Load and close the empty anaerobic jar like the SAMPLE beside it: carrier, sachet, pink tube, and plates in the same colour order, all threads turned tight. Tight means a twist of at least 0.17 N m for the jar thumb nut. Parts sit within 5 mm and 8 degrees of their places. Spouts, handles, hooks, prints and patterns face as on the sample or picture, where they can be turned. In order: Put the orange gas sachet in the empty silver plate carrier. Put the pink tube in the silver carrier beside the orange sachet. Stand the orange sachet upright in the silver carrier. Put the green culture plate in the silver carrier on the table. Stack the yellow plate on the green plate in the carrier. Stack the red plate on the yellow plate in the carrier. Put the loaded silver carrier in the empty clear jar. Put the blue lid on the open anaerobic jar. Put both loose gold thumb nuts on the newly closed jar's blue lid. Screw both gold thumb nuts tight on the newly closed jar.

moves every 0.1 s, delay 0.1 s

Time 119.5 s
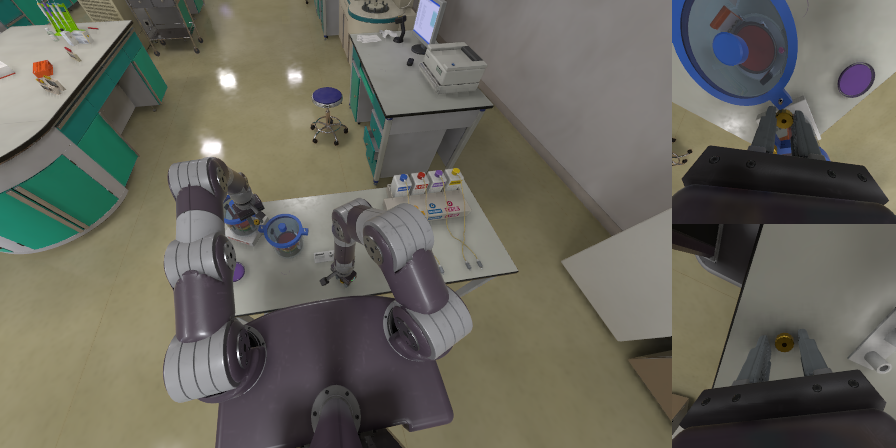C558 R505744333501600500429501570023e508617326 L419701378500600500419500441024e429591332

hold
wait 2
R500494499
R500487499
R498479501500497500500
R496473504500494501500
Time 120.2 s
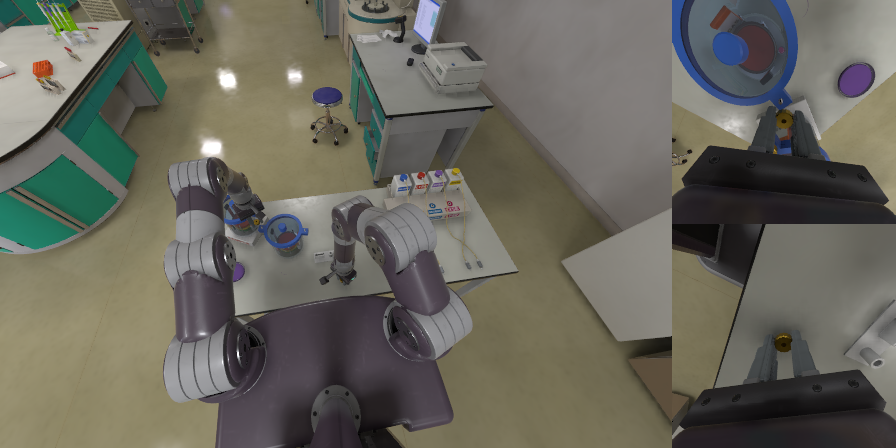C558 R504739334501600500428500569023e508612326 L419701378500600500419500441024e429591332

R492469509500490501500
R488468512500487500500
R484465516500484500500
R483465518500483500500
R487472515500486500500
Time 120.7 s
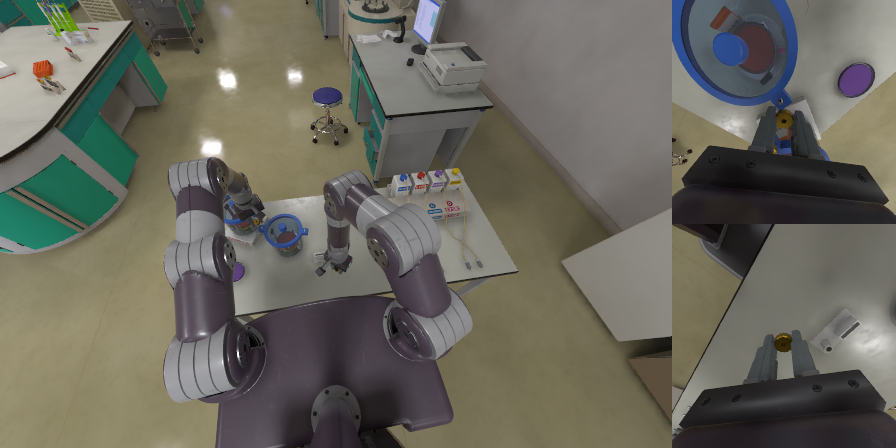C558 R497721341500600501413499550023e502595332 L419701378500600500419500441024e429591332

R491482509500490500500
R493487507500493500500
R493487507500494500500e493489509 Le500502499
R493487506500493500500
R490484510500490500500
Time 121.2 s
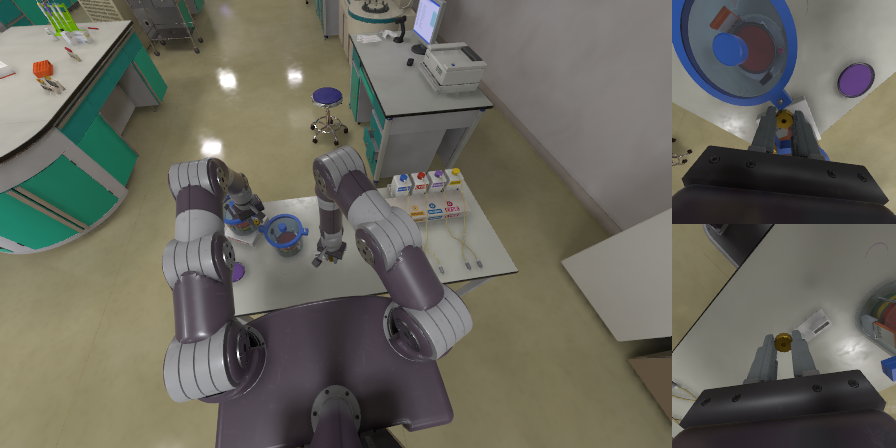C558 R493714346499600500407499536023e499588336 L419702378500600500419500441024e429592332

R483477518500486500500
R478473525500483499500
R475474528501482500500
R473480529501482500500
R471485531500482500500
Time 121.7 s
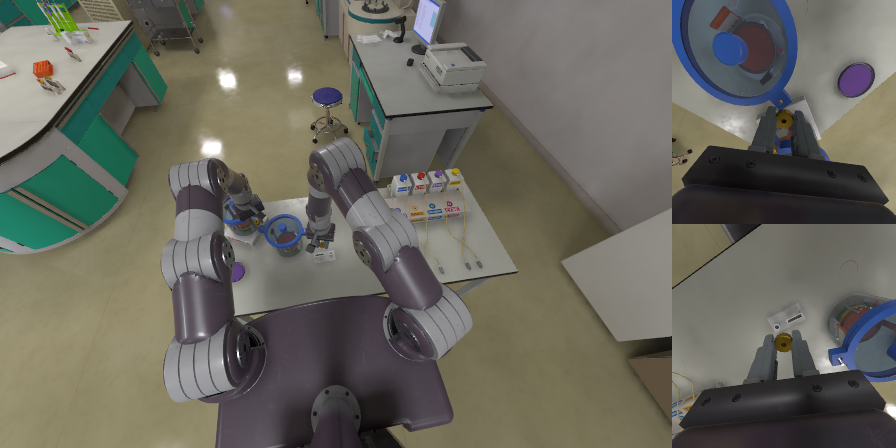C558 R481702359500600501400500508023e498582333 L419702378500600500419500441024e429592332

R471491531500482500500
R472496531500482501500
R475500527501484501500
R480502522501487501500
R486502516501491501500
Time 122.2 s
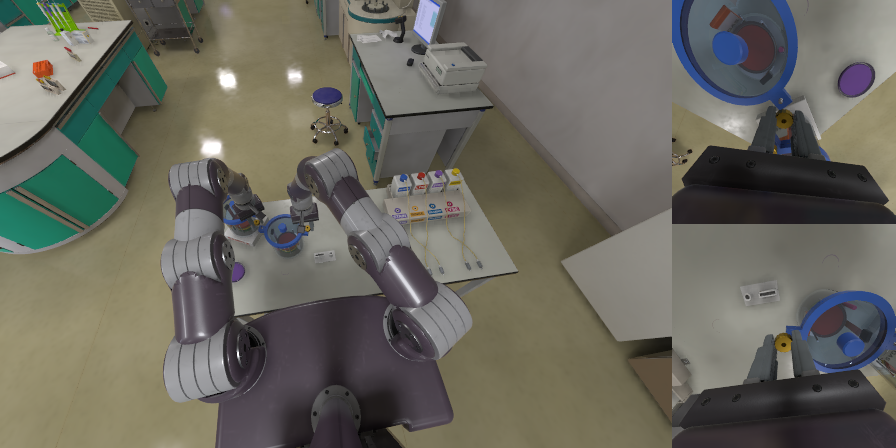C558 R467701374500600500403500476023e494591335 L419702377500600500419500441024e429592332

R491501510500495501500
R495501505500497500500
R499500501
hold
hold
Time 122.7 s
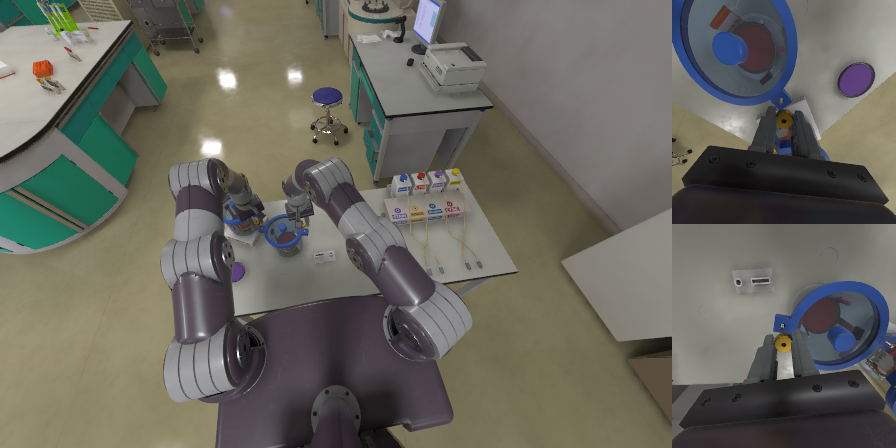C558 R465701377500600500404500473023e494595335 L419702377500600500419500441024e429592332

L501499499
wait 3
R502500497 L503500498
R502501496 L505501497
R503502495 L506501497500501500500
R503503495 L506501497
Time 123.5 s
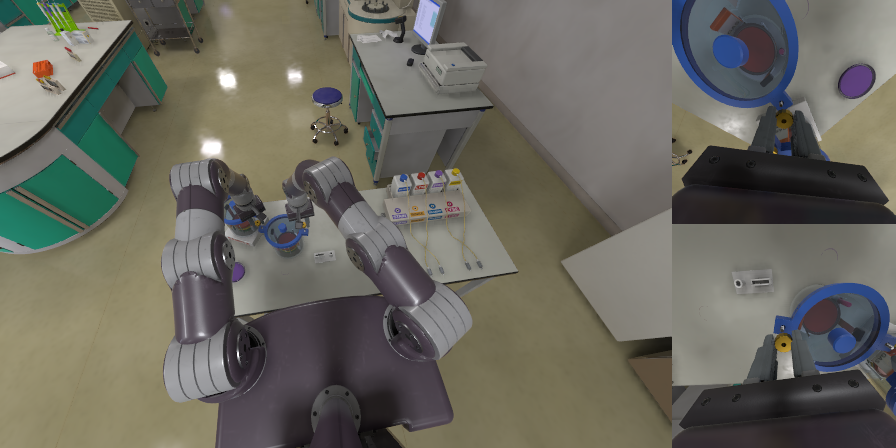C558 R465702376500600500404500473023e494595335 L420703377500600500419500441024e430592332

R503503496 L506502498
R502503497 L505503498
R502504497 L505503498
R501504497 L504503498
R501504498 L502504498
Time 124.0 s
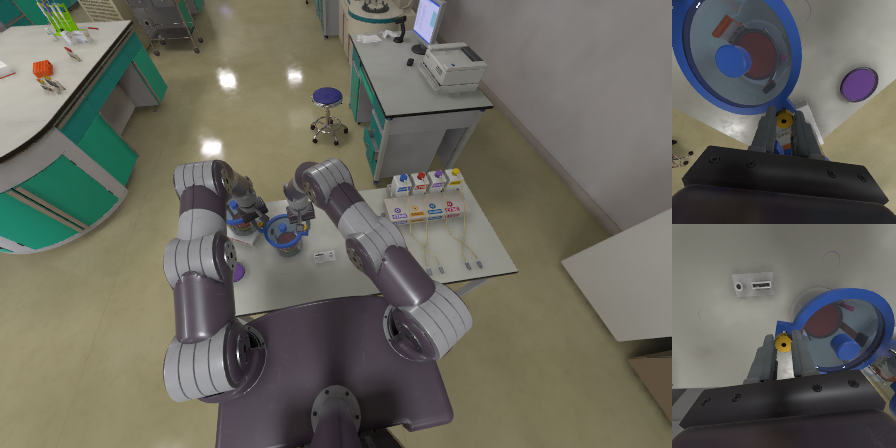C558 R465705374500600500404500473023e493596335 L422705376500600500419500442024e431593332

R501504499 L501505498
R501504499 L501505499
R501503499 L501503499
hold
hold
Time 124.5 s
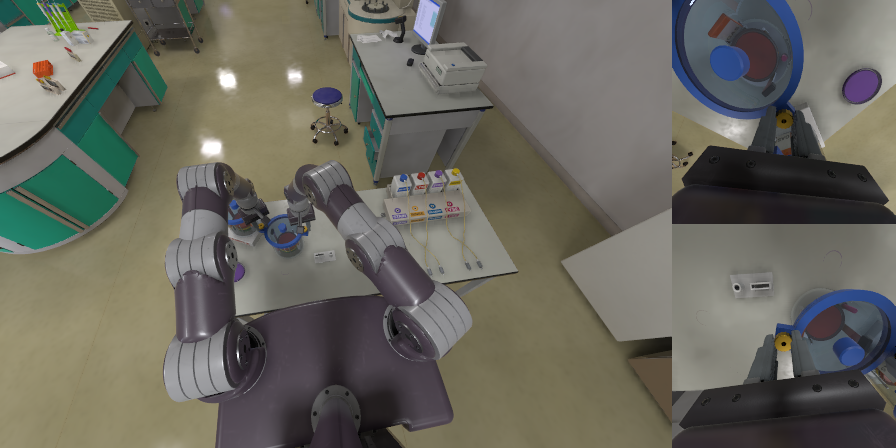C558 R465707375500600500404500473023e493598336 L422707376500600500419500442024e430595333

L501499499
hold
R501499499501503501500 L501499499500507501500
R501499499501507501500 L501499499500519501500
R501499499500512500500 L501498499500533500500
R501499499500516500500 L502498499500546500500
R501499499500519500500 L502498499500554501500
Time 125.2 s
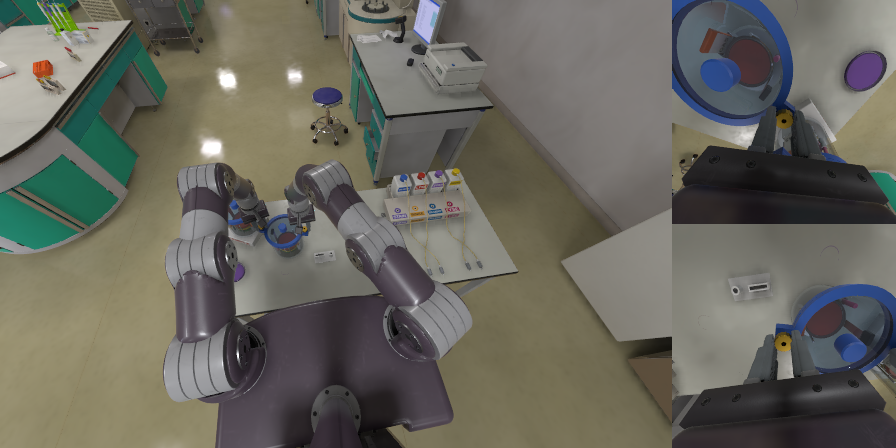C558 R466707374500600500401500485023e493597336 L422707376500600500404500472024e431595333

R501499499500520500500 L502498499500557501500
R501499499500521501500 L502498499500557501500
R501499499500521501500 L502498499500557501500
R501499499500520500500 L502498499500557501500
R501499499500520500500 L502498499500557501500
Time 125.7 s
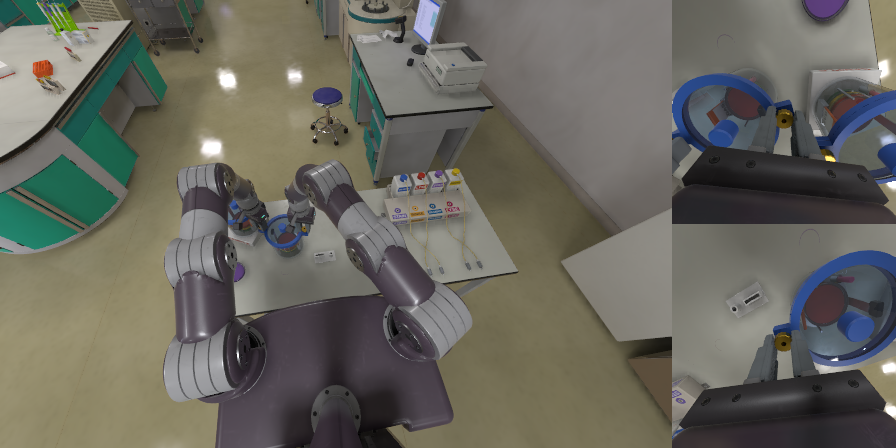C558 R466707374500600500402500522023e493597336 L422708376500600500426500568024e431595333

R500499499500520500500 L502498499500557501500
R500499499500520501500 L502498499500557501500
R500499499501520501500 L502498499500557501500
R500499499501520500500 L502498499499558500500
R500499499500520500500 L502498499499557500500
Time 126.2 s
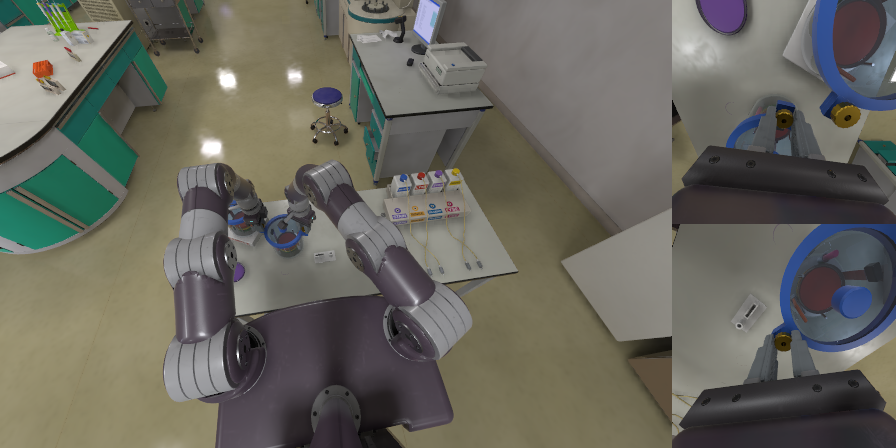C558 R466707374500600501419500558023e493597336 L422708376500600500531500595024e431595333

R500499499500520501500 L502498499500557500500
R500499499500518501500 L502498499500551500500
R500499499500514501500 L502498499500540500500
R500499499500509501500 L502498499500525500500
L502498499500511500500
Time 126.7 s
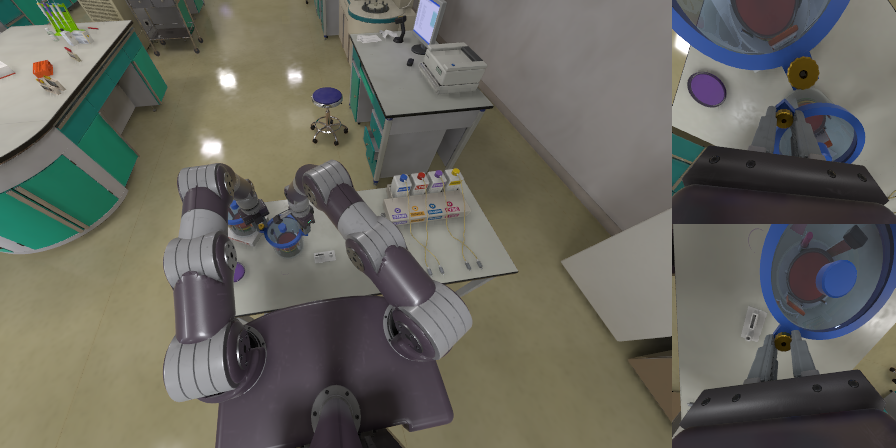C558 R466707374500600500437500578023e493597336 L422708376500600500588500548024e431596333

hold
hold
R499499499501492500510 L502498499500492500510
R499499499501482500500 L501499499500483500509
R500500498500468500500 L501499499500470500500
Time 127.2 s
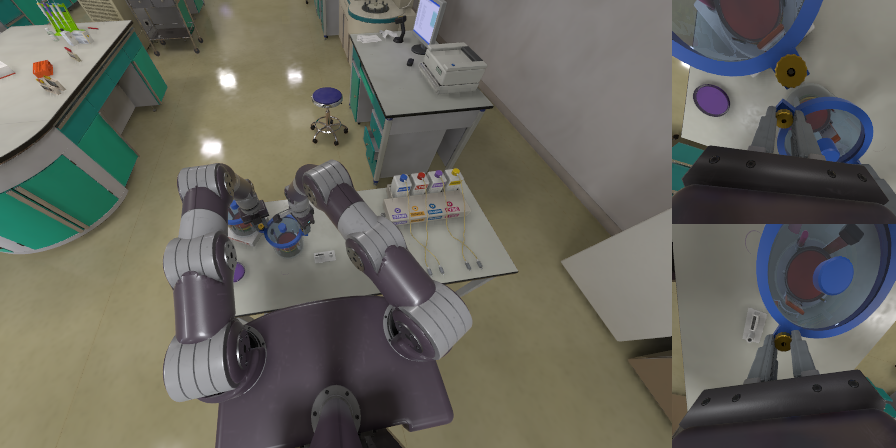C558 R465707374500600501433500574033e493597335 L422707376500600500587500549034e431596333

R501500499500456501500 L501499499500460500500
R501499499500447500500 L501498499501454500500
R501499499500444500500 L501498499501452500500
R501499499500443500500 L501499499500451500500
R501499499500442500500 L501499499500450500500
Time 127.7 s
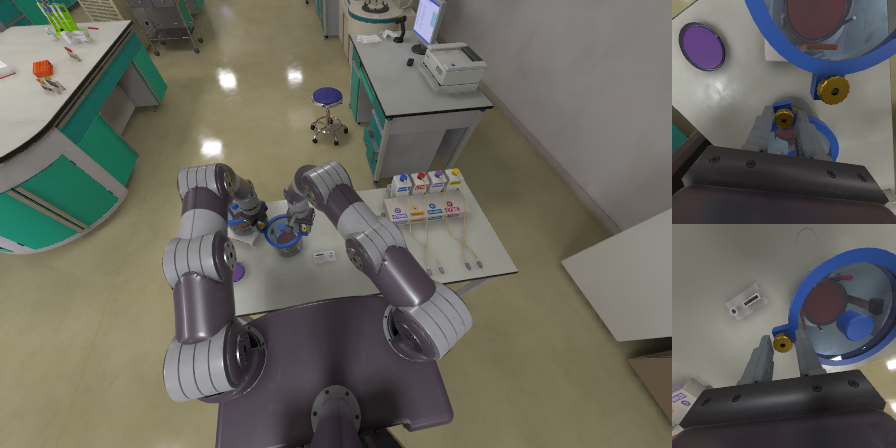C558 R465707374500600501400500498033e493598336 L422707376500600501530500596033e431596333

R501499499500442500500 L501499499500450499500
R501499499500442500500 L501499499500450499500
R502499499500442500500 L501499498500450500500
R501498499500442500500 L501499498500450500500
R501498499501442500500 L501498499501450500500
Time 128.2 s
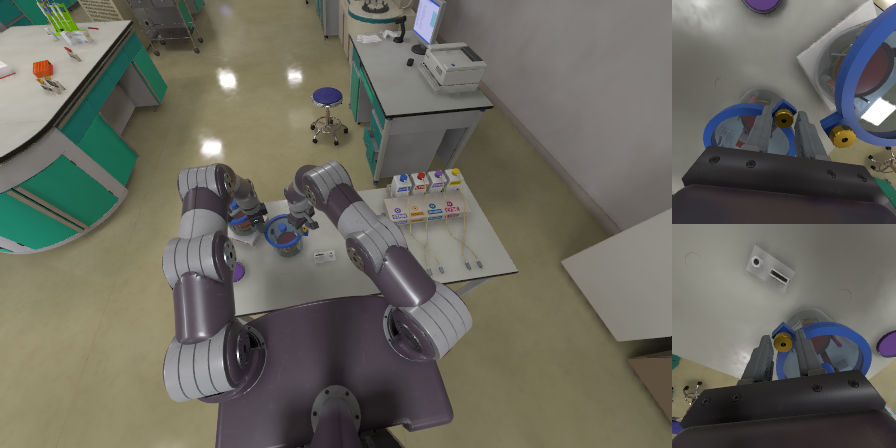C558 R465707374500600500452500412033e493598336 L422708376500600500443500582033e431596332

R501499499501442500500 L501499499501450500500
R501500498500442500500 L501499499500450500500
R501499499500444500500 L501499499500451499500
R501499499500453500500 L501499499500459499500
R501499499500469500488 L501499499500473500487
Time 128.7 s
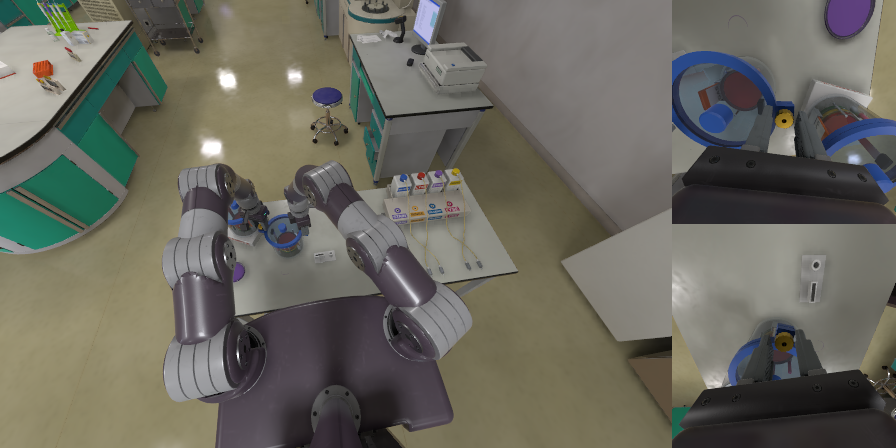C558 R465707374499600500550500413033e493598336 L422708376500600500400500508033e431596332

R501499499500498500500 L501499499500499500500
R502499499501526500500 L501499499500523500500
R501499499501546500500 L501499499500540500500
R501499499500555500500 L501499499500548501500
R501499499500558500500 L501499499500550501500
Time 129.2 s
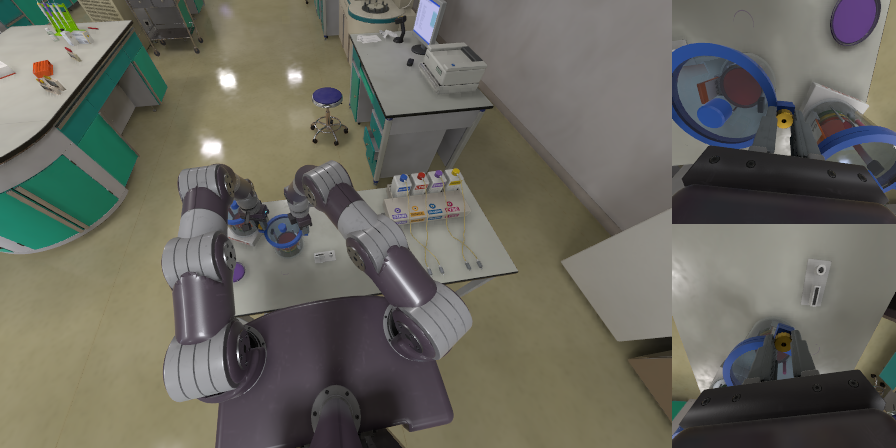C558 R465707374500600501523501403023e493598335 L422708376500600500405500532023e431596332

R501499499500558501500 L502499499500551501500
R501499499500558501500 L502499499500551500500
R501499499500558500500 L501499499500550500500
R501499498500558500500 L501499499500550501500
R501499498500558501500 L501499499500551501500
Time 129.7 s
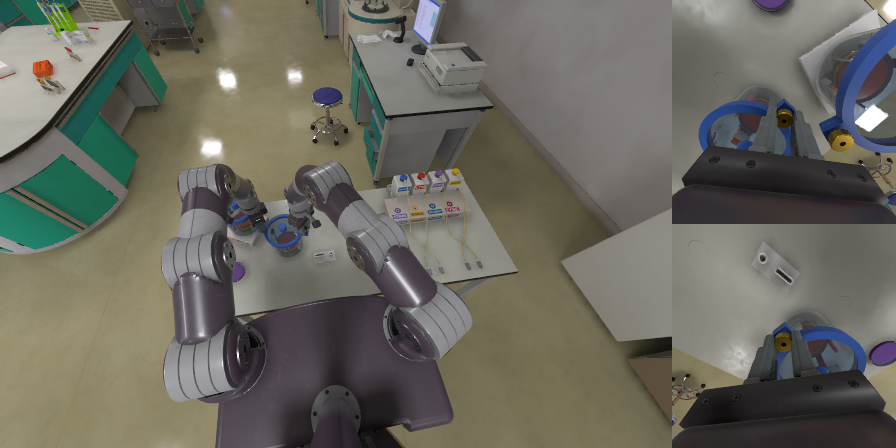C558 R465707374500600501427501431023e493598335 L422708376500600500467500595023e431596332

R501499498500558501500 L501499499500551501500
R500499499500558500500 L501499498500550500500
R500499499500558500500 L501499498500550500500
R500499499500557501500 L501499498500550501500
R500499499500558501500 L501499499500551501500
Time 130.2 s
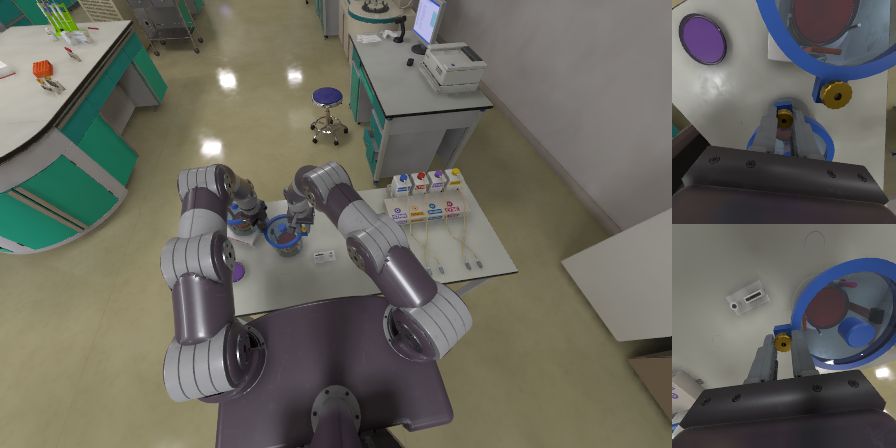C558 R465707374500600500408500538023e493598335 L422708376500600501562500578023e430596332

R500499499500554501500 L502499499499547501500
R499499499500535501500 L501499498500530500500
L501499498500512500500
hold
L502499499
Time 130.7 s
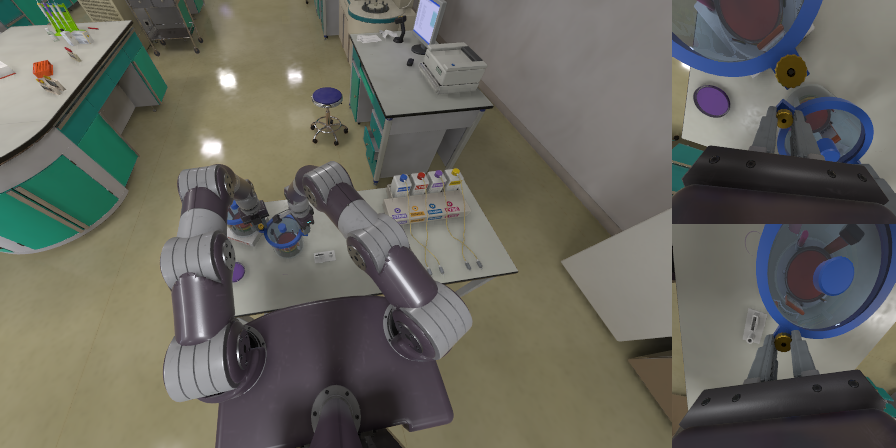C558 R465707374500600500439500579023e493598335 L422708376500600500591500542023e430596332

R500499499500496501510 L502499499500495500510
R500499499500477501500 L502499499500476499500
R500499499500456500500 L501499499500455499500
R500499499501444500500 L500498499500444500500
R501499499501442500500 L501498499501442500500
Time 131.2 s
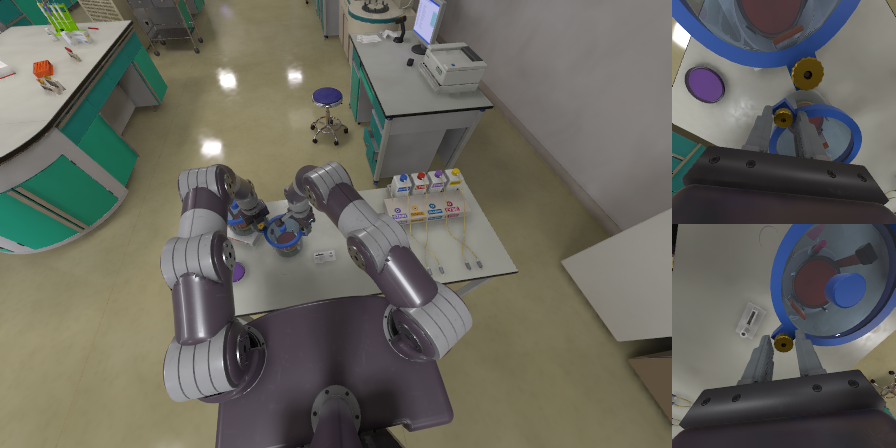C558 R465707374500600500412500547033e493598335 L422708376500600500565500576033e431596332

R501499499500442500500 L501498499501442500500
R501499499500442500500 L501499499500442500500
R502499499500442500500 L501499499500442499500
R502499499500442500500 L501499499500442499500
R501499499500443500500 L501499499500442500500
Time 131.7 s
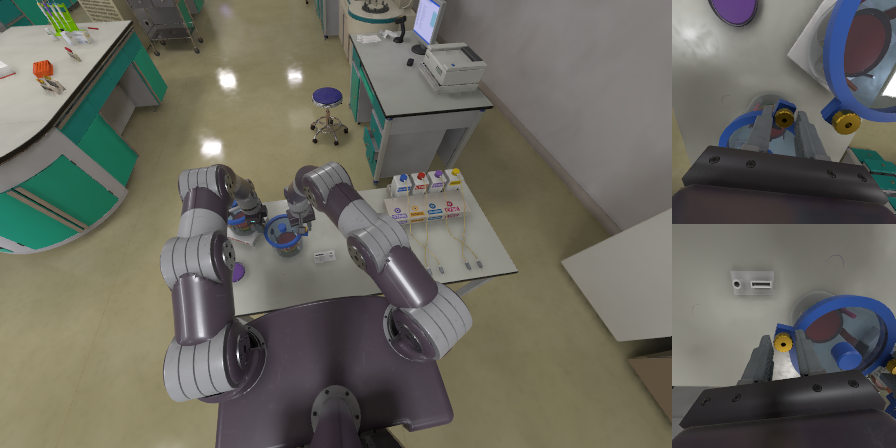C558 R465707374499600500421500438033e493598335 L422708376500600500456500590033e431596332

R501499499500443500500 L501499499500443500500
R501499499500442500500 L501499499501442500500
R501499499501442500500 L501499499501442500500
R501499499501442500500 L501499498500442499500
R501499499500443500500 L501499499500443499500
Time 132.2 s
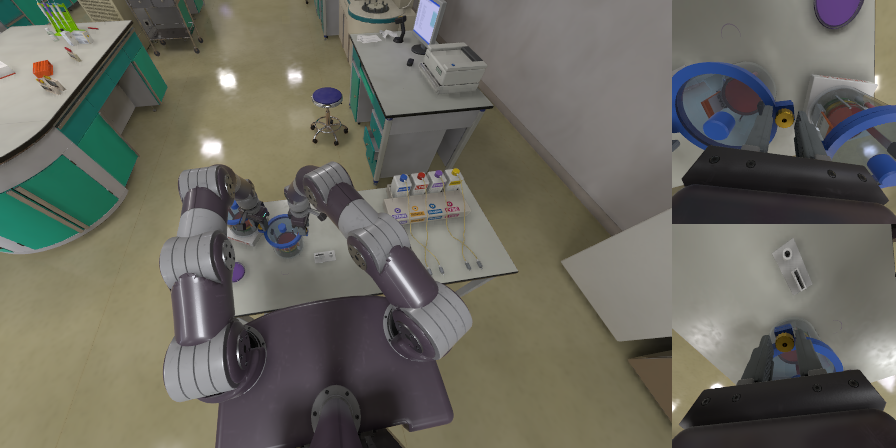C558 R465707374499600500513501401033e493598335 L422708376500600500400500507033e431596332

R501499499500449500500 L501499499500449500500
R501499499500460500488 L501499499501460500488
R501499499501491500500 L501499499501491500500
R501499499501524500500 L501499499500524500500
R501499499500545500500 L502499499499545500500
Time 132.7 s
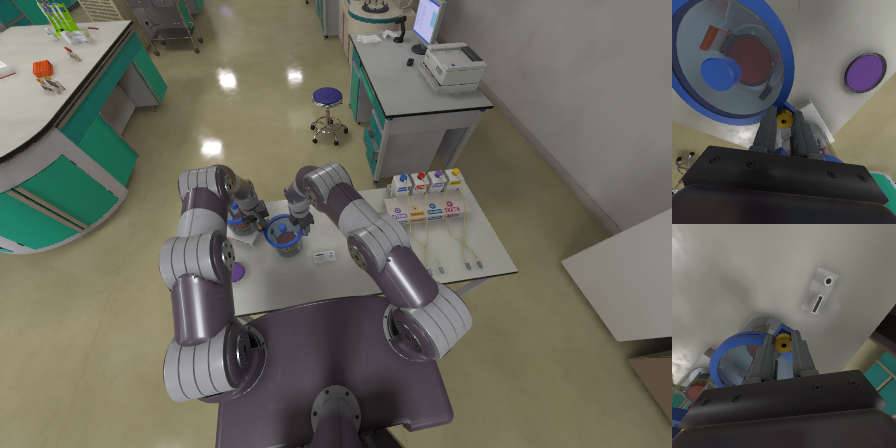C558 R465707374500600501549501413023e493598335 L422708376500600500405500470023e431596332

R501499499500554500500 L502499499500555500500
R500499499500558501500 L502499499500558501500
R500499499500558501500 L502499499500559501500
R500499499500558501500 L502499499499559501500
R500499499500558500500 L502499499499559500500
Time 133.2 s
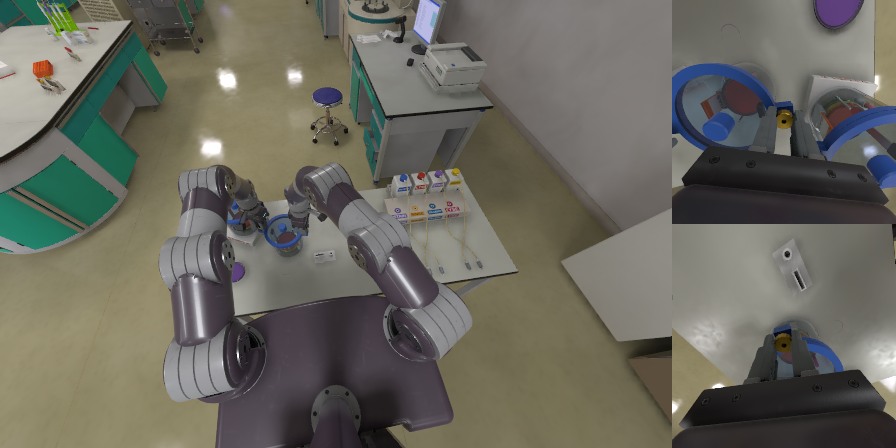C558 R465707374500600501461500408023e493598335 L422708376500600500417500556023e431597332

R500499499500558500500 L502499499500559500500
R500499499500558501500 L502499498500559500500
R500499499500558501500 L502499498500559501500
R500499499500558501500 L502499498500559501500
R501499499500558501500 L502499498500559500500
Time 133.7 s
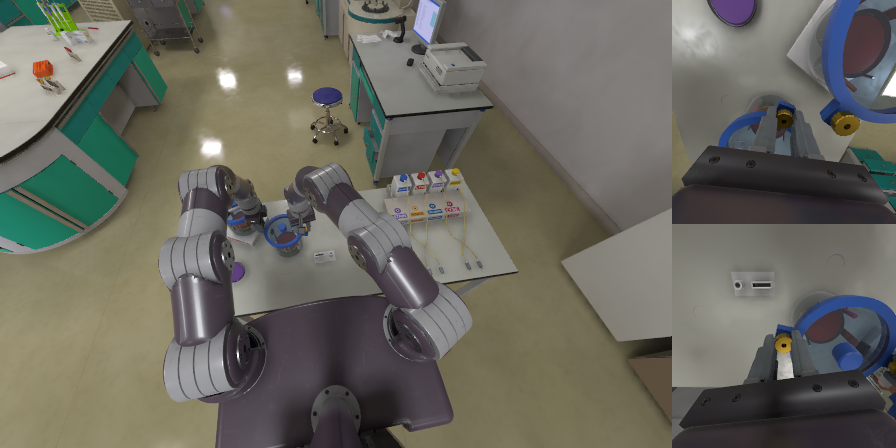C558 R465707374500600500400500498023e493599335 L422708376500600500518500598023e431597332

R501499499500558501500 L502499498499559500500
R500499499500558500500 L502499498499559501500
R500499499500554500500 L502499498500555501500
R500499499500535501500 L502499498500535500500
L502499498500514500500
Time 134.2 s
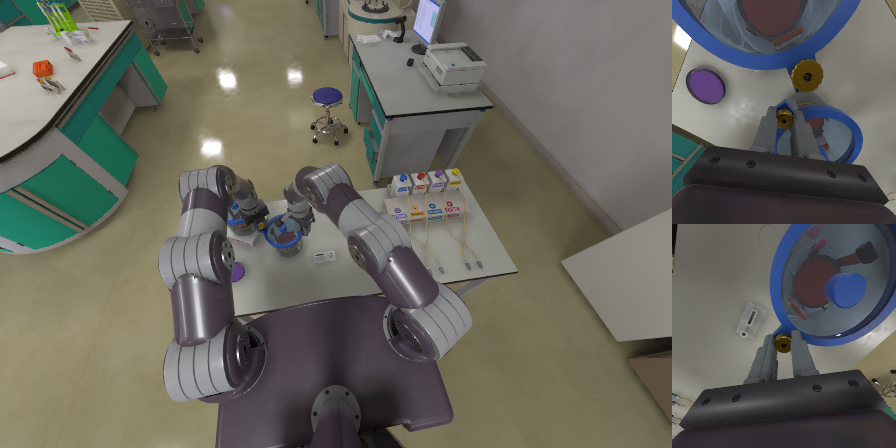C558 R465707374500600500435500576023e493599335 L422708376500600501588500548023e431597331

hold
R501499499501500500500
hold
hold
R500499499500476501510 L502499498500476499510
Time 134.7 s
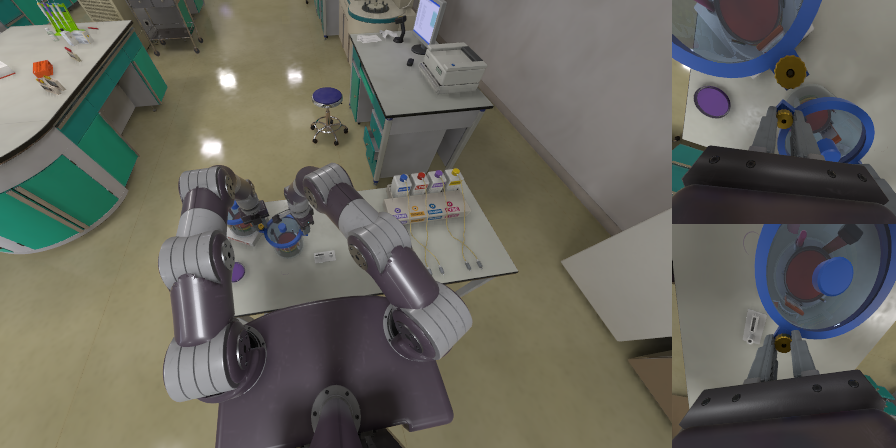C558 R465707374500600501440500580023e493599335 L422708377500600501590500543023e431597332

R500499499500453501500 L502499498500453499500
R501499499500442500500 L502499499500442499500
R502499499500442500500 L501498499500442500500
R501499499500442500500 L501499499500442500500
R501499499500442500500 L501499499501442500500
